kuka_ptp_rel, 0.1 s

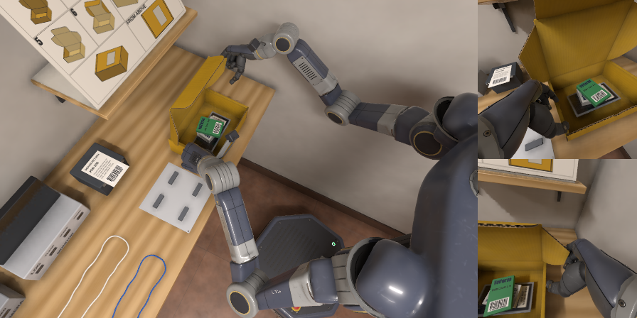R joints 16 56 -27 70 33 -75 31, 680 -132 165, 7 46 -88, 99 -14 1, 32, tips 15 16 124, 14 83 125, 6 44 74, -10 40 66, -21 39 60. L joints 40 38 -58 100 29 -72 51, 562 114 95, 10 -46 -88, -98 -22 0, 31, tips 16 -15 124, 15 -77 125, 6 -44 74, -10 -41 66, -21 -39 60. Torso joints 541. Base. Camera 295 410 889, 19 -40 -90, -77 -62 11

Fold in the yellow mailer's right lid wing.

R: PTP_REL {A1 -0.88, A2 -0.94, A3 -1.17, A4 2.37, A5 -3.21, A6 -0.70, A7 5.44}
R: GRIP(28.6)
L: PTP_REL {A1 -0.07, A2 0.08, A3 0.04, A4 0.00, A5 0.03, A6 -0.07, A7 0.06}
L: GRIP(29.1)
L: SET_thumb({thumb_x -0.6, thumb_y -1.1, thumb_z 0.0})
